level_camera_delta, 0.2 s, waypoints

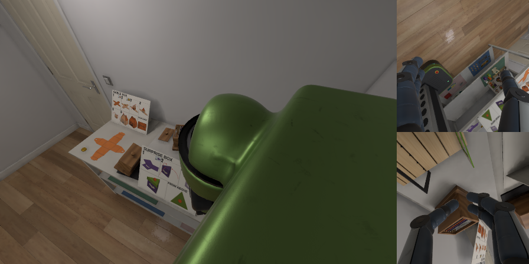R -25 784 649, -37 92 17, -70 -15 -70, 13, tips 0 -16 145, 12 15 146, -12 15 147. L -545 790 -489, -22 86 46, -43 -50 75, 126, tips 0 75 145, 12 -74 147, -12 -74 147. Base. Head -67 46. Camera 1816, 0 72 70, 100 0 0

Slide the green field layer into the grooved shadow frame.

R537515450500471500499t500500499i500500500m500500500 L500500500t500500500 B500500500
